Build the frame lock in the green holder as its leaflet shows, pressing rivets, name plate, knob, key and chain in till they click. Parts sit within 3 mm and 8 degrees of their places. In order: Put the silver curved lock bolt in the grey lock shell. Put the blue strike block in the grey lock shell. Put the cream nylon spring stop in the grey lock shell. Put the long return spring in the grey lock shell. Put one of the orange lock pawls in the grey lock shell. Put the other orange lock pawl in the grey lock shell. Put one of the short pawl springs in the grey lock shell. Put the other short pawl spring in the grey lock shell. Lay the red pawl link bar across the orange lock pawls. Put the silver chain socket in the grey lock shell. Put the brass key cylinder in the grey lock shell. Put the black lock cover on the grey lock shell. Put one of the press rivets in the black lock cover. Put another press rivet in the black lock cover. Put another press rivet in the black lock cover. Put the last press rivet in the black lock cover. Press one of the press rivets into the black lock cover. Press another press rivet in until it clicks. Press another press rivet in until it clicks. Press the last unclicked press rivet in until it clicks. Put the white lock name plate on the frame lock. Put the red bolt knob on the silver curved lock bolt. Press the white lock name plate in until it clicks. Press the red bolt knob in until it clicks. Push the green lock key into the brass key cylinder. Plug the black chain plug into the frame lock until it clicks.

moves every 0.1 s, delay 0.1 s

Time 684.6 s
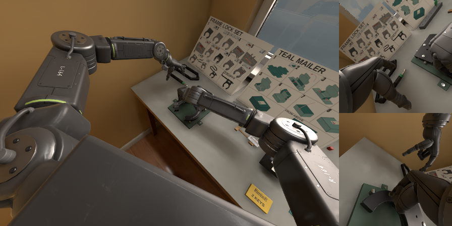C558 R513636356496599514473486595000t518537568i515539604m505537563r492534556l481533550e577581278 L507619386500600500410500456081t513511603i520411604m506410605r491467555l482467550e433552331

hold
R501515498
R500501501500500500500i499503501 L500501501
hold
hold
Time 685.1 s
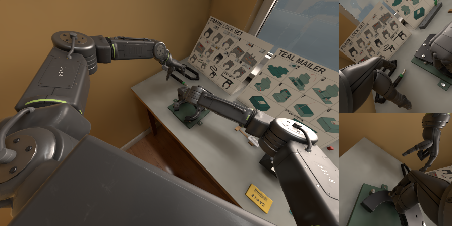C558 R513635356496599514473486595000t518537568i515539604m505537563r492534556l481533550e577582278 L507620386500600500410500456081t513511603i520411604m506410605r491467555l482467550e433553331

Ri499504501
hold
hold
R501498498i499504501
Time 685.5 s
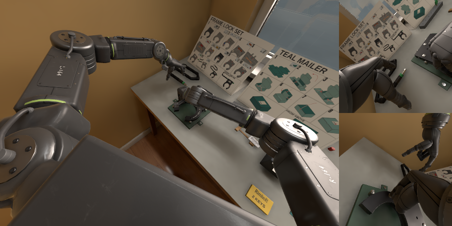C558 R517636358496599514473485595000t518537568i514540605m505537563r492534556l481533550e581583279 L511621387500600500410500456081t513511603i520411604m506410605r491467555l482467550e436553332

R501495499499500500500
R501490498499500499500i499504501
R501485498498500499500
R501485497i500499500
